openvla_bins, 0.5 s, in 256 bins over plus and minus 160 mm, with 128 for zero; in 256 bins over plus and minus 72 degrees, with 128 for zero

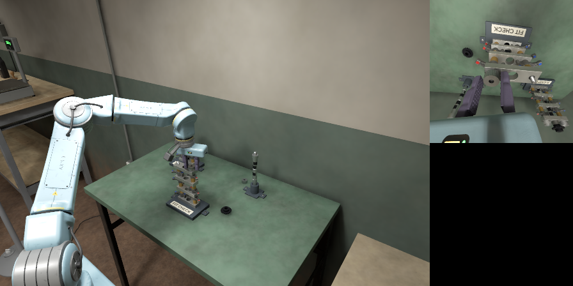R -100 81 1063, 5 88 48, -94 -12 32, 32. Base. Camera 767, -5 -88 -47

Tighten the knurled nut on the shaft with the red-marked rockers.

130 132 119 123 48 84 115 128 128 128
